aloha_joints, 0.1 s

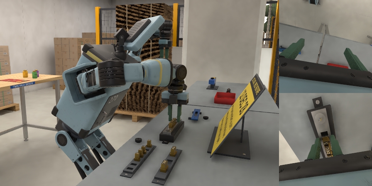R joints 141 46 -103 107 -77 87 -30, 498 -222 60, 1 0 -100, 100 -1 1, 27. L joints 41 132 29 118 -34 97 -140, 303 309 289, 0 0 -100, 0 100 0, 110. Torso joints 346. Base. Camera 728 -1296 393, -34 92 -20, 94 35 1
[0.716, 2.304, 0.505, 2.065, -0.599, 1.700, -2.443, 1.00, 2.463, 0.800, -1.806, 1.869, -1.345, 1.518, -0.522, 0.24, 0.346, 0.000, 0.000, 0.000]

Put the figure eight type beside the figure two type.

[0.716, 2.304, 0.505, 2.065, -0.599, 1.700, -2.443, 1.00, 2.470, 0.799, -1.801, 1.866, -1.338, 1.527, -0.524, 0.24, 0.347, 0.000, 0.000, 0.000]
